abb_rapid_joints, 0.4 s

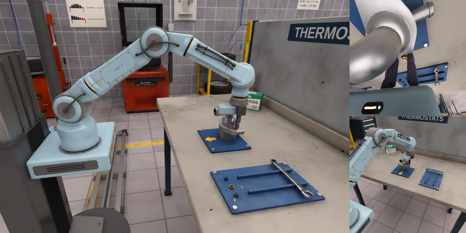R joints 10 50 -6 67 -15 74 61, 686 -144 94, 0 1 -100, 99 -14 0, 20. Torso joints 497. Base. Camera 312 -816 440, 17 90 -39, 98 -19 0
MoveAbsJ [10.0,50.2,-6.4,67.1,-14.7,74.1,60.8], vmax, fine, tool0;
g_MoveTo 20.1;
Set_torso [496.6];
Set_base [0.0,0.0,0.0];

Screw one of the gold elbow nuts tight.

MoveAbsJ [15.3,50.2,5.8,66.7,-25.5,74.7,20.5], vmax, fine, tool0;
